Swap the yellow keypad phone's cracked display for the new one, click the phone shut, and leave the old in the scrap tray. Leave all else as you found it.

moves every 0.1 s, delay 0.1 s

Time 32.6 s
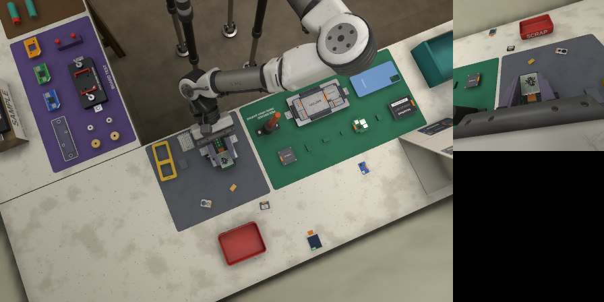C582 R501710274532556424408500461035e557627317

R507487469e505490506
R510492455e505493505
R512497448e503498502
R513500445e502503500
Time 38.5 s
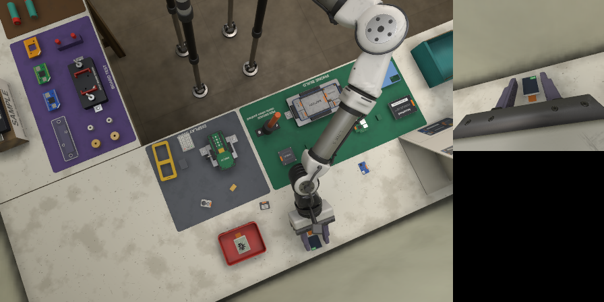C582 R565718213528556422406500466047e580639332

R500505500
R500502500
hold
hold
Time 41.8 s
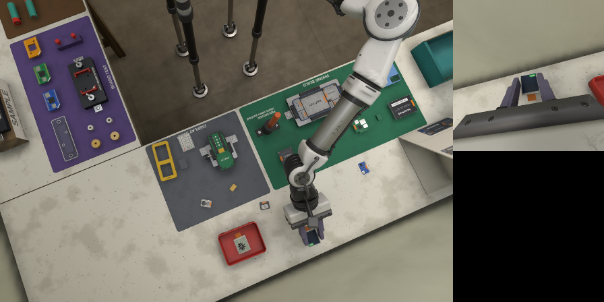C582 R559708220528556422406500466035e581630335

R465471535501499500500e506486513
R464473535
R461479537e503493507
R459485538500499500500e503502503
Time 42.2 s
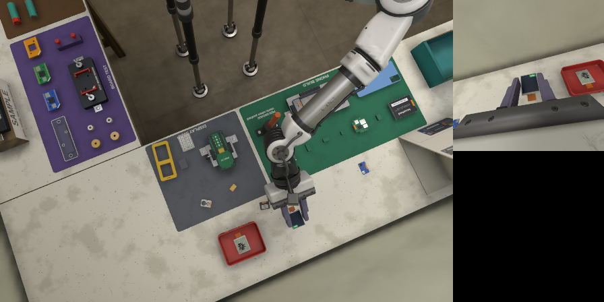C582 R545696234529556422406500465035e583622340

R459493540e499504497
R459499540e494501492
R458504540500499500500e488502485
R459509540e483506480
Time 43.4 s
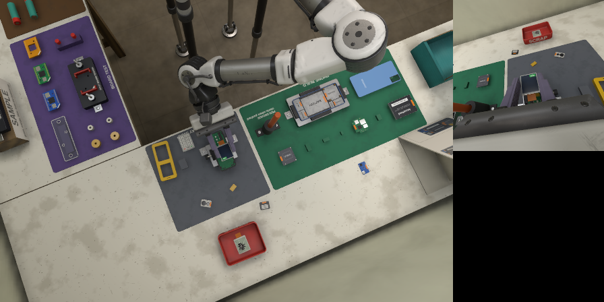C582 R500703279531556423407500462035e563631320

R497506503e493498496
hold
hold
hold
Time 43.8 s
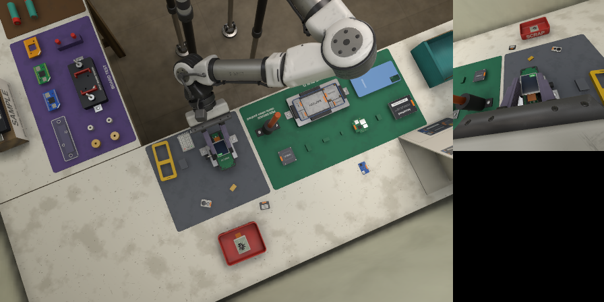C582 R498706281532556423407500462035e560631318

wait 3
R502502496
R504504491
R506506487
R506506487
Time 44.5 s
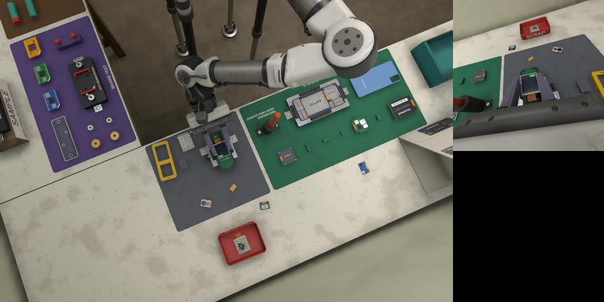C582 R499707280532556423407500462035e560631318

R505507489
R504508491
R502509494500499501500
R501508498
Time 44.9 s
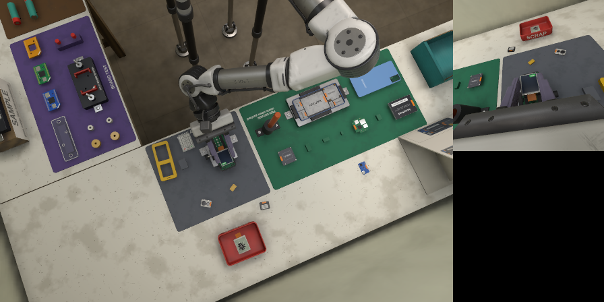C582 R501710275532556423407500462035e562633319

R500505499500500500500
R500503500
R500502500
hold
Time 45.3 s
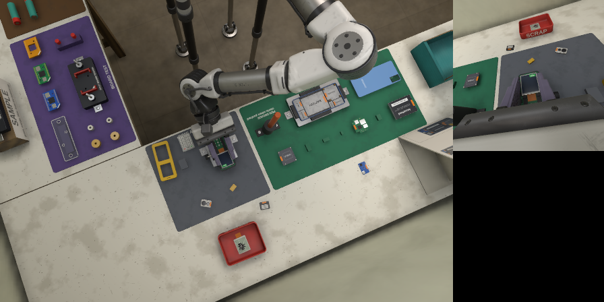C582 R501712274532556423408500462035e562634318

hold
R500500500500500500500
hold
hold
hold
R500500500500500500510
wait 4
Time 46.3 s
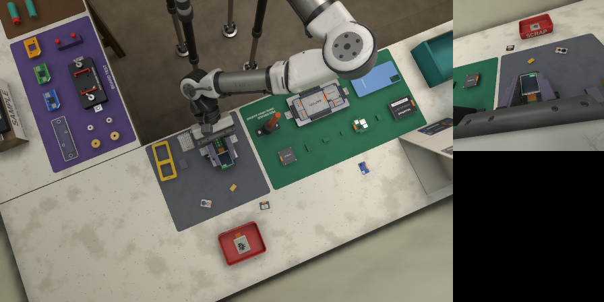C582 R501712274532556423408500462044e562634318

hold
R500498500
R500494500
R495489502501500500500
R483487508501500500503
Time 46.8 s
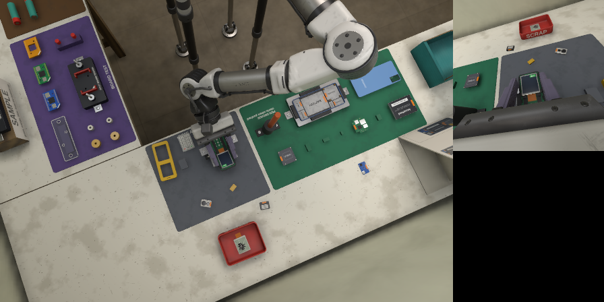C582 R501711274532556423408500462045e562634318

R470490514502500501500e474495487
R458497519502500501500e457493480
R453502521502500501500e447494479
R454506521502500500503e445497481
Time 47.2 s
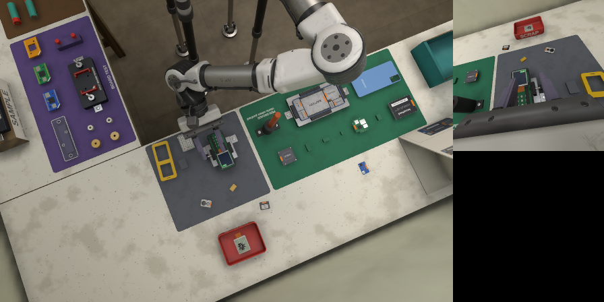C582 R487707281531558425408500462048e546631311

R461508518502500500500e452504486
R470512514e466511489
R481516509501500501500e479516493
R491515504
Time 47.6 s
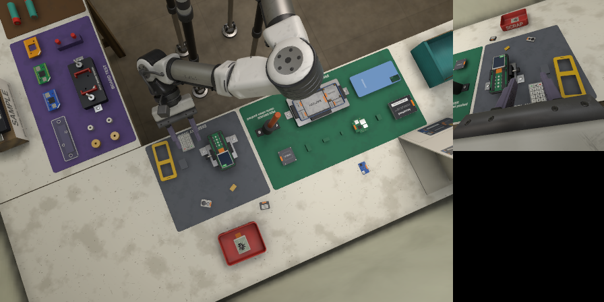C582 R474710287531559426408500462048e533633307

R498510501
R500504500
hold
hold
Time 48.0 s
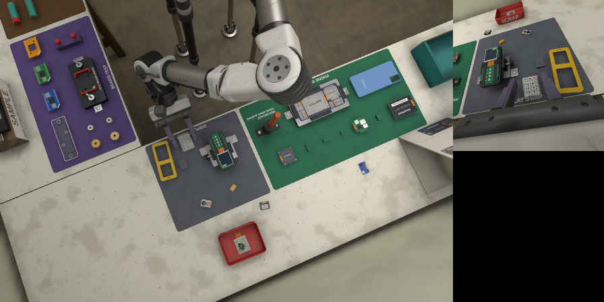C582 R471715288530560426408500462048e530637306

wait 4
R500504500
R500508500
R500511500
R500511500
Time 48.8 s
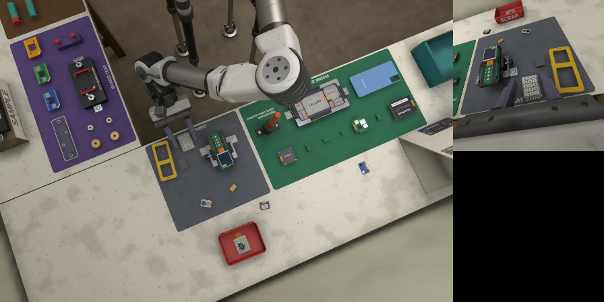C582 R471716288530560426408500462048e530638306

R500509500
R500505499
R500502500
hold
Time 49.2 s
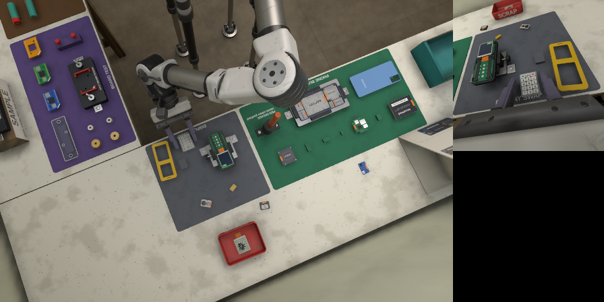C582 R471720288530560426408500462048e529640306

R500500500500500500497
hold
hold
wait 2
R500500500500500500497
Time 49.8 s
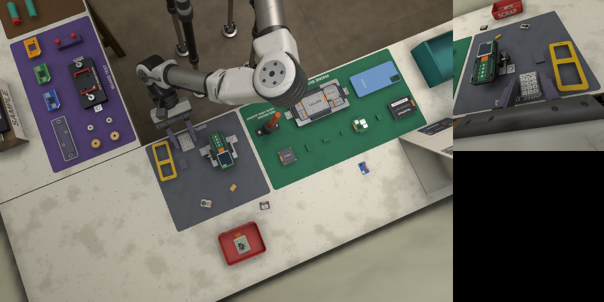C582 R471720288530560426408500462045e529640306

hold
R500500500500500500497
hold
R500500500500500500497
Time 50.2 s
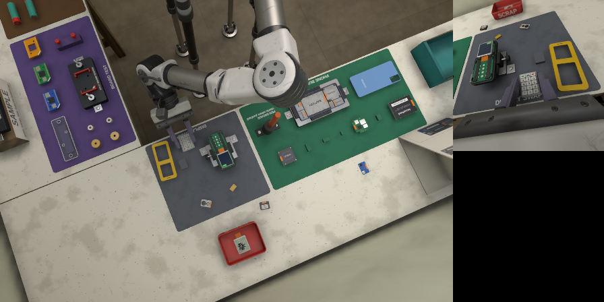C582 R471720288530560426408500462039e529640306

hold
R500500500500500500497
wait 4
R500496500
R501490500
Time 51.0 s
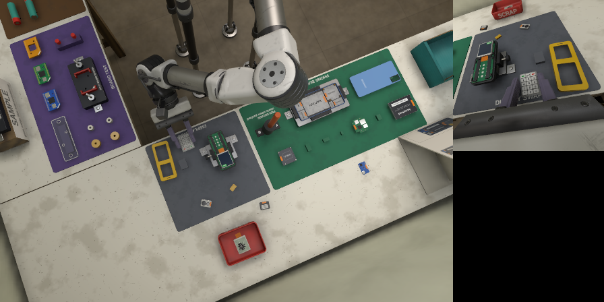C582 R471720288530560426408500462037e529640306

R505480500
R512473499
R523471499
R533474498
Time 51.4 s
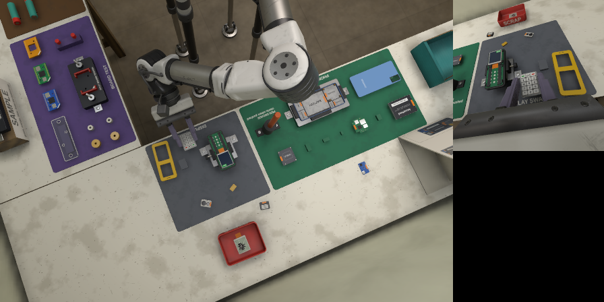C582 R475711288530560426408500462037e533635307

R538483498e537475517
R538493497
R532499498
R525501498
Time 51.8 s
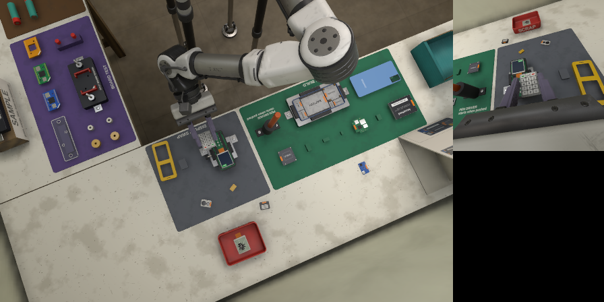C582 R490705287530560426407500462037e548625313

R516503499
R509505500
R503504500500499500500
hold
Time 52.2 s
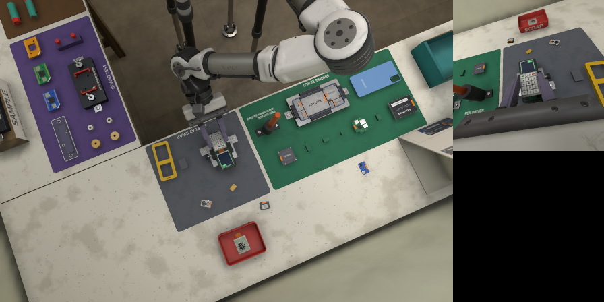C582 R496707286530560426407500462037e554624317

R500500500
hold
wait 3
R500503500
R500507500
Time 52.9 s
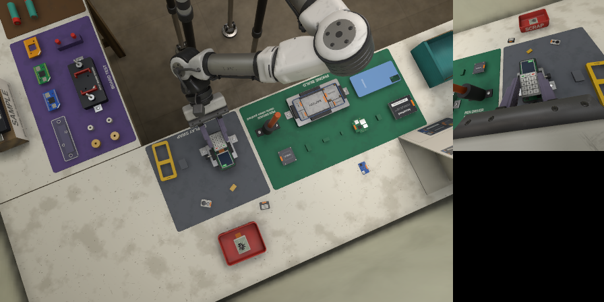C582 R496707286531560426408500461037e554624317

R500509500
R500509499
R500508499
R500507500501501500500
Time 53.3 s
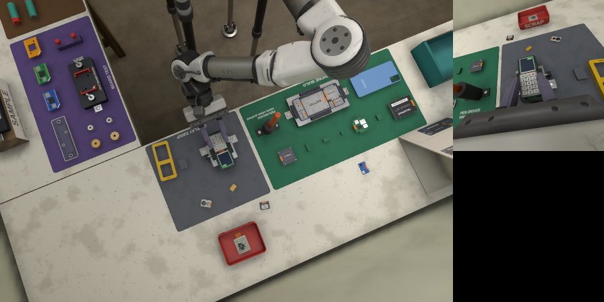C582 R496711286531560426408500461037e554628315

R500505501
R500502500500500500500
R500502500
hold
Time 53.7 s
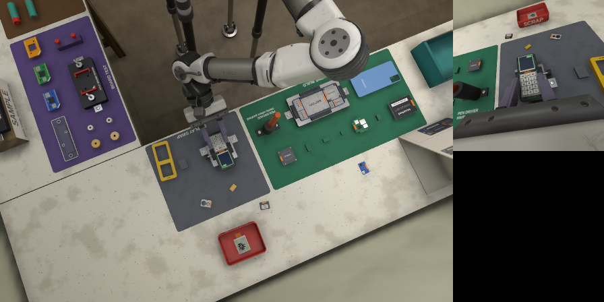C582 R496712286531560426408500462037e554628315

hold
R500500500
hold
hold
hold
R500500500500500500508
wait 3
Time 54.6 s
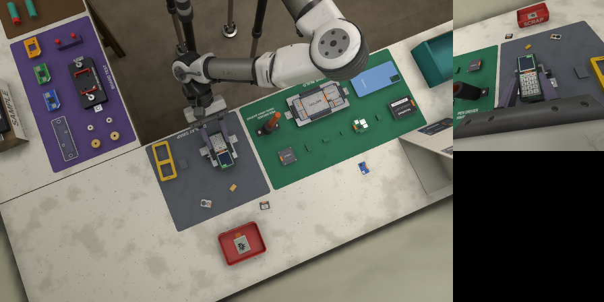C582 R496712286531560426408500462045e554628315

R500498500
R500494500
R495490498500500500519
R484488495500501500500
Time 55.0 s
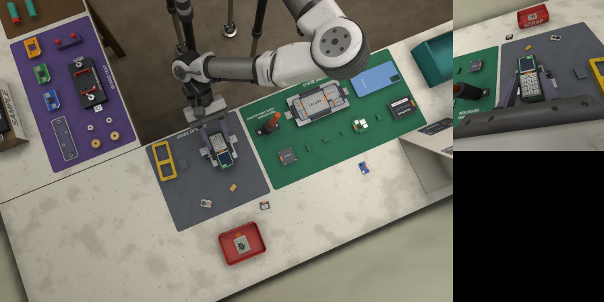C582 R496710286531560426408500462052e554627316

R470489490499502500500
R458494486499503499500
R450500484499504499500e460508483
R448503484499504500500e456509485
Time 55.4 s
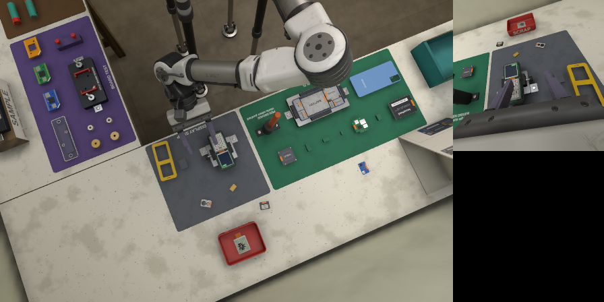C582 R482707282529559425406501465064e546628312

R449504485499504500500
R453504486499504500500
R460506487499504500500
R470511491499503500500
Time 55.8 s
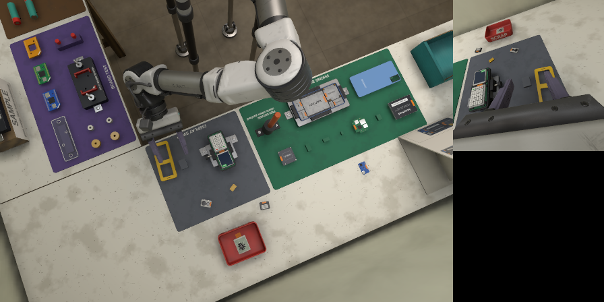C582 R462708276525558423405500470064e529632307

R481515494499502500500
R492514497
R498509499
R500504501
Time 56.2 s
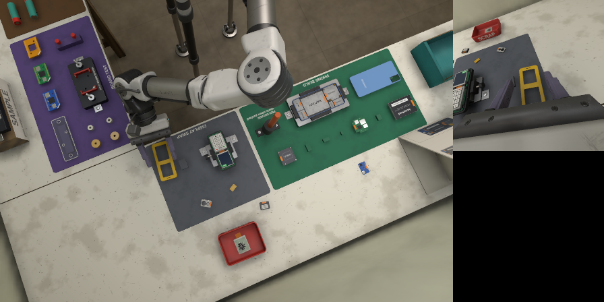C582 R455714274523558422404500472064e521637305

hold
hold
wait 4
R500504499
R500508499
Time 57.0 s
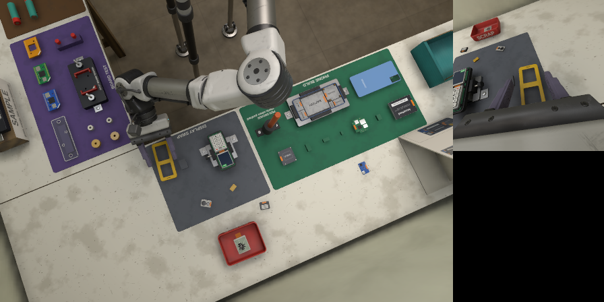C582 R455714274523558422404500472064e521638305

R501510500
R501510500
R500508500
R500505500
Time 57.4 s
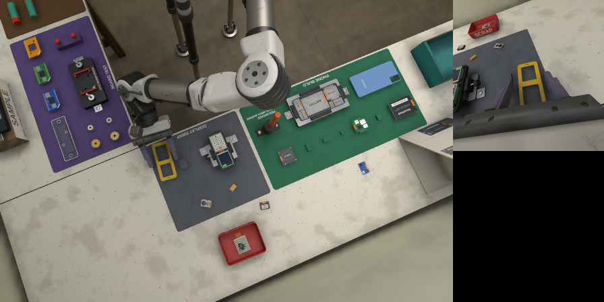C582 R455718274523558422404500472064e520640305

R500502500
R500501500
R500501500500500500460e498497500
R500500500500500500460
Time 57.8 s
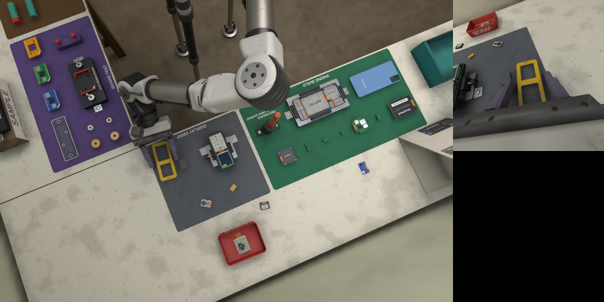C582 R455719274523558422404500472064e520641305

R500500500500500500460
R500500500
R500500500500500500460
R500500500500500500490
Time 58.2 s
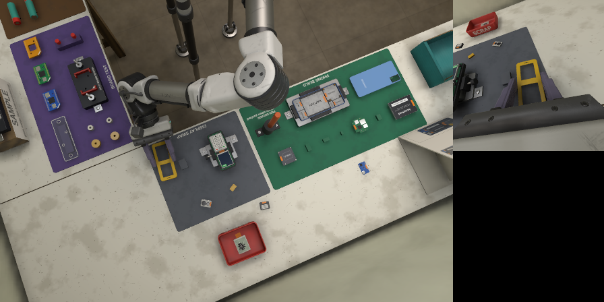C582 R455719274523558422404500472049e519641305

R500500500500500500490
R500500500500500500490
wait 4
R500495500
R502488500
R512482502500499500500
R524479504500498500500
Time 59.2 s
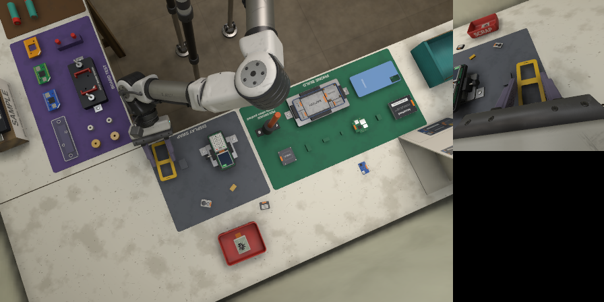C582 R455717274523558422404500472049e520639305

R537480506500497500500
R546482507500496500500
R550484508500496500500e541479513
R551486508500496500500e541478516
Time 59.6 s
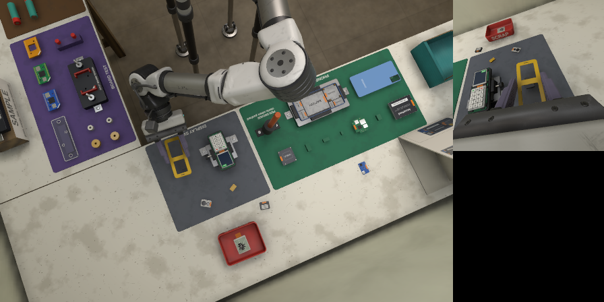C582 R469709276526558422405500468049e533632308

R549491508500496499500e538483516
R545496507500496499500e535488516
R537500506500497500500e529492515
R529502505500498500500e522494512
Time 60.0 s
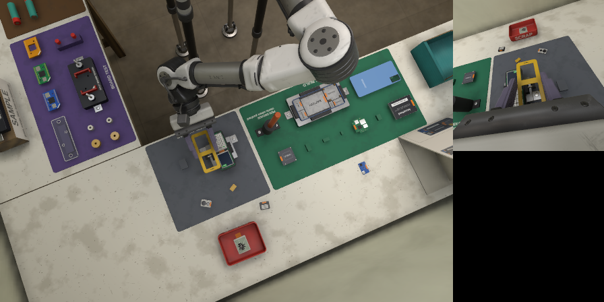C582 R491705279530557424407500463049e552624316

R518503503
R510504501500499500500
R504504500
R501502500
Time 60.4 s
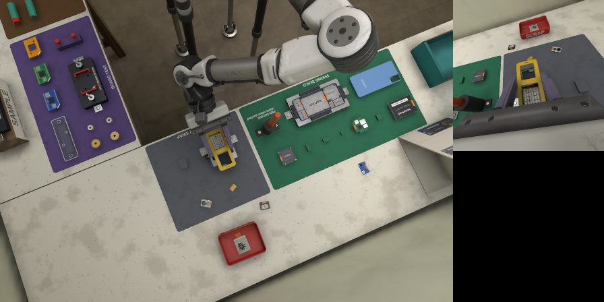C582 R498706280532557424408500461049e556624318

hold
hold
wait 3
R500504500
R499509500
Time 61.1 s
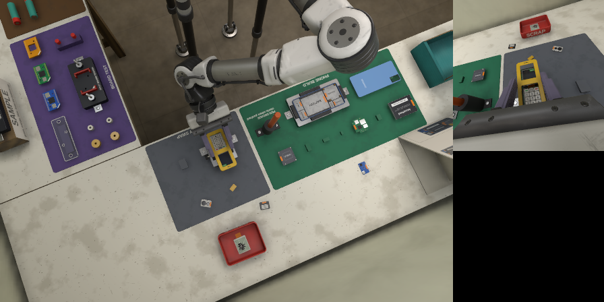C582 R498707280532557424408500461049e556624318

R499511500
R500510500
R500507501
R500505501
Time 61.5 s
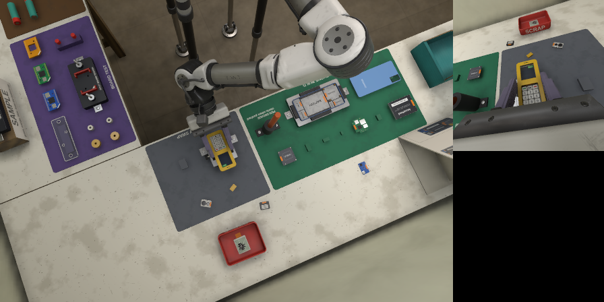C582 R498711280532557425408500461049e555627316

R500503500500501500500
hold
hold
R500503500
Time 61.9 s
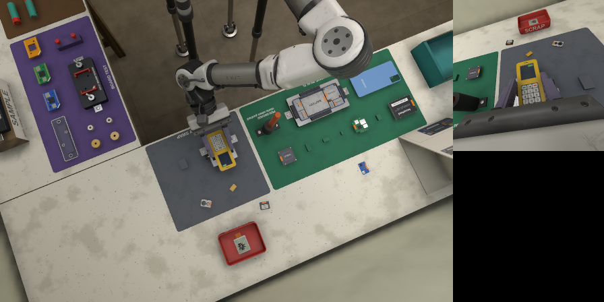C582 R498712280531557424407500462049e555628316

R500505499
R501507499
R501510499
R501512499
R501514499
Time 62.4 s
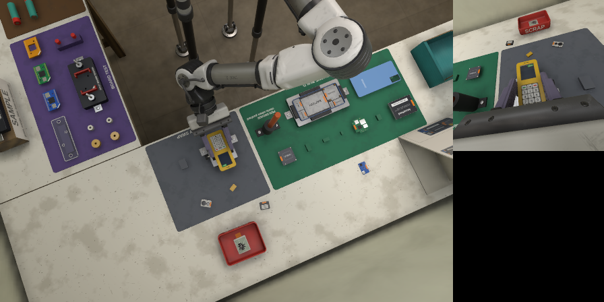C582 R498712280531556423407500462049e555628316

R501516499
R501517498
hold
R501516498504500501500
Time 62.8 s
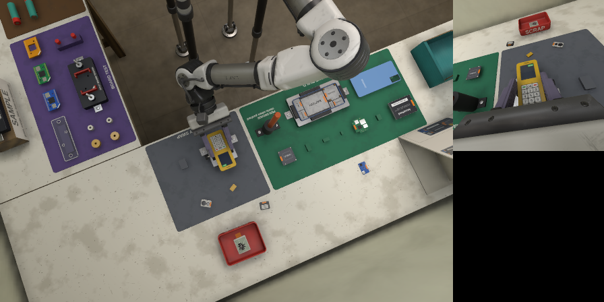C582 R498712280532554422408500462049e554630315

hold
hold
R500510499e499499500
R500506499
R500502500
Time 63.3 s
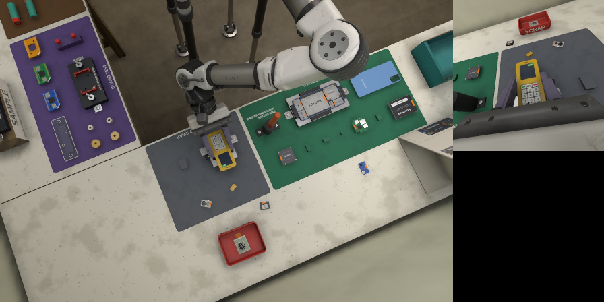C582 R498712280532555423408500462049e554629315

R500499500
hold
hold
hold
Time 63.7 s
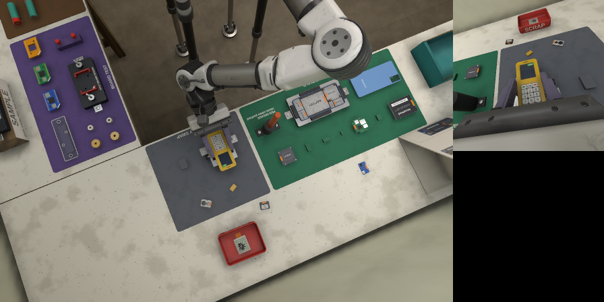C582 R498713280531557424408500462049e555628316

R499499500500500499515
hold
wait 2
R500500500
hold
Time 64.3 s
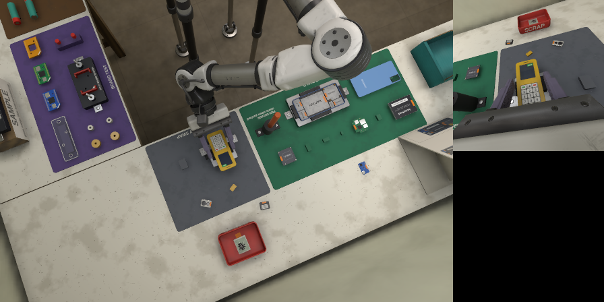C582 R498712280531557424408500462064e554628316

R501500500
R500496501
R500489501500500500516
R498480501
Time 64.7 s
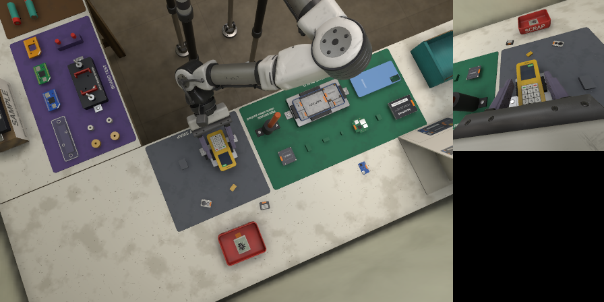C582 R498711280532557424408501462064e554627316

R496471502
R493465505e501477508
R491464507e499476508
R491469506
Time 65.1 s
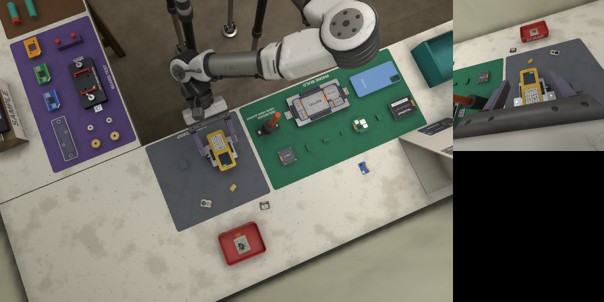C582 R496697282531557424407501462080e555618319

R493476505e503494504
R495484504e506504501
R497490503e506507500
R498495501
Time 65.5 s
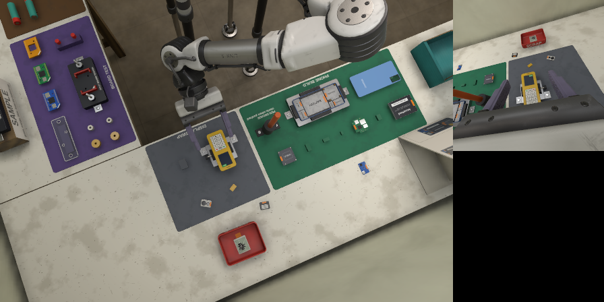C582 R493690284531557424407501462080e556617321

R499498500500500501500
R500500499
hold
hold
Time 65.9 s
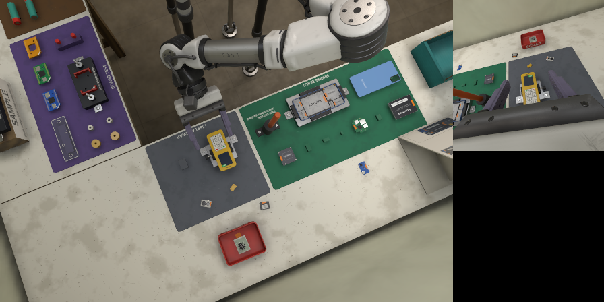C582 R493689284531557424408500462080e558618321

hold
hold
hold
hold
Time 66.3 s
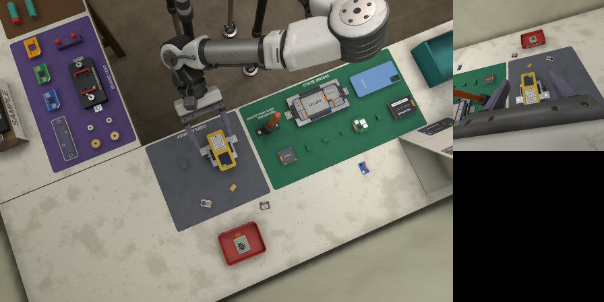C582 R493689284531557424407500462080e557618321

hold
hold
hold
hold
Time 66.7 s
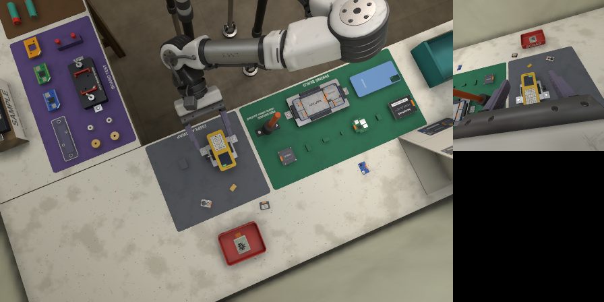C582 R493689284531557424407500462080e557618321

done
